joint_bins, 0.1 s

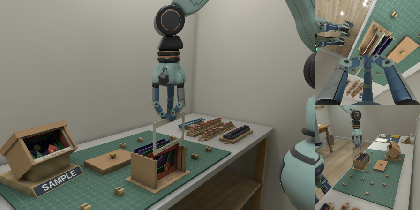R joints -39 16 115 -10 46 46, 327 251 202, 0 -6 -100, 100 -1 0, 0, tips 0 -8 147, 5 4 146, -6 4 146. Torso joints 286. Base. Camera -72 778 349, 63 -75 -17, -76 -65 2

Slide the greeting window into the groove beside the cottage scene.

130 129 128 133 126 122 5 128 128 128 128 128 128 128 128 128 128 128 128 128
